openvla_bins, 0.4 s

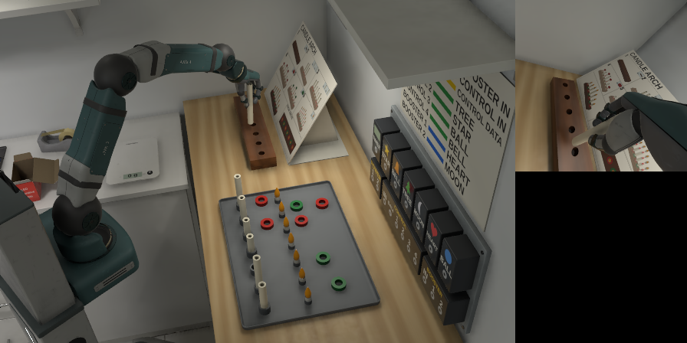R -25 -217 1793, 7 77 63, 63 -52 57, 13, tips 16 34 124, 24 62 125, 6 61 125. Base. Camera 1131, -7 -77 -64

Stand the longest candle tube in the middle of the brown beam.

128 126 144 127 126 127 28 128 128 128 128 128 128 128 128 128 128 128 128
